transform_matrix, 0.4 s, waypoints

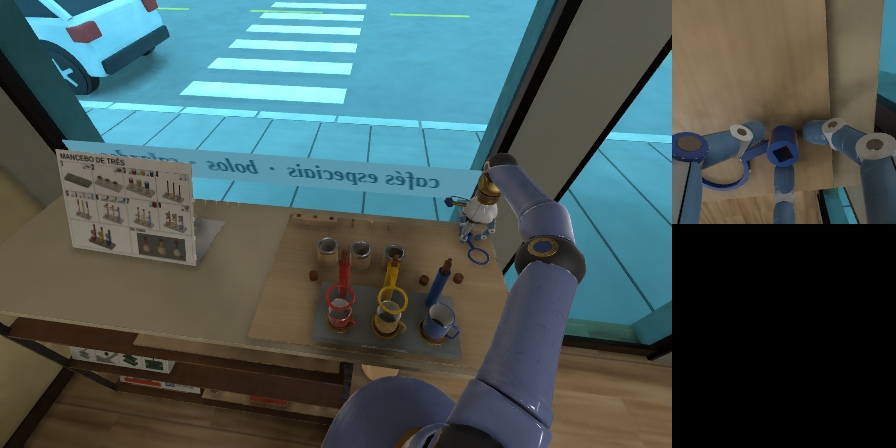R 671 -179 31, -1 0 -100, 77 -64 -1, 37, tips 0 -26 146, 23 13 146, -23 13 146. Base. Camera 20 161 698, 69 9 -72, 12 -99 0
matrix: 0.637 0.770 -0.009 0.671 0.770 -0.637 -0.003 -0.179 -0.008 -0.005 -1.000 0.031; gripper: 0.037; thumb: 0.000 -0.026 0.146; index: 0.023 0.013 0.146; middle: -0.023 0.013 0.146
base: 0.000 0.000 0.000

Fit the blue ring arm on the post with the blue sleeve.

matrix: 0.637 0.771 -0.009 0.671 0.771 -0.637 -0.003 -0.179 -0.008 -0.005 -1.000 0.031; gripper: 0.019; thumb: 0.000 -0.020 0.144; index: 0.016 0.009 0.143; middle: -0.015 0.008 0.143
